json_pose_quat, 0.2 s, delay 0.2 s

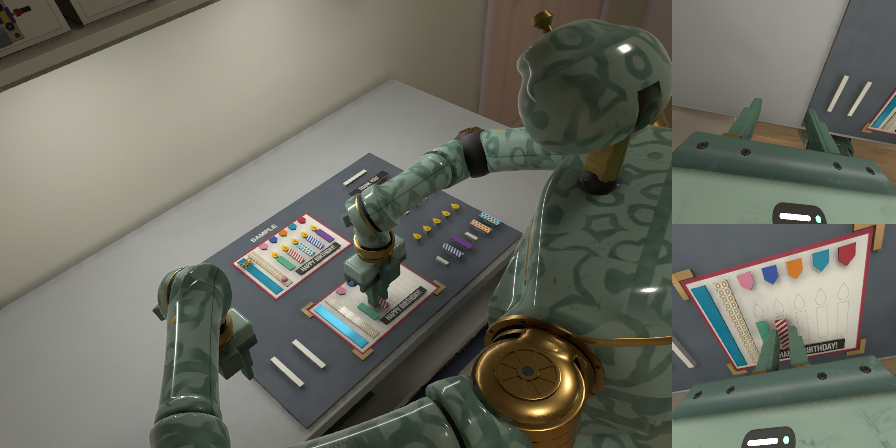R 410 -46 30, 0 0 -100, -26 -96 1, 14. L 494 270 109, 0 0 -100, -26 -96 0, 60. Base. Camera 35 591 893, 43 -60 -67, -85 -51 -8
{"right": {"position": [0.410, -0.046, 0.030], "rotation": [0.003, 0.991, -0.132, -0.001], "gripper": 0.014}, "left": {"position": [0.494, 0.270, 0.109], "rotation": [0.001, 0.991, -0.133, 0.000], "gripper": 0.060}, "base": [0.000, 0.000, 0.000]}

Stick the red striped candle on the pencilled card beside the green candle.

{"right": {"position": [0.411, -0.047, 0.025], "rotation": [0.002, 0.991, -0.132, -0.001], "gripper": 0.013}}
